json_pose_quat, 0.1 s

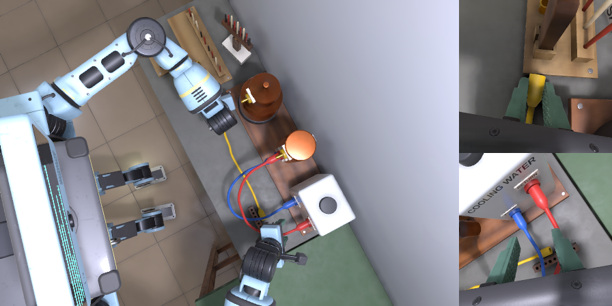R 575 -197 990, 45 12 -89, -12 -97 -20, 44. L 480 287 839, -4 58 -82, 100 7 1, 20. Camera 469 7 2004, 1 6 -100, 97 -26 0
{"right": {"position": [0.575, -0.197, 0.990], "rotation": [0.083, -0.968, 0.080, -0.225], "gripper": 0.044}, "left": {"position": [0.480, 0.287, 0.839], "rotation": [0.220, -0.648, -0.698, -0.210], "gripper": 0.020}}

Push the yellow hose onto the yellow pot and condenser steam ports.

{"right": {"position": [0.572, -0.189, 0.993], "rotation": [0.085, -0.971, 0.103, -0.200]}, "left": {"position": [0.480, 0.287, 0.859], "rotation": [0.211, -0.651, -0.702, -0.201], "gripper": 0.000}}
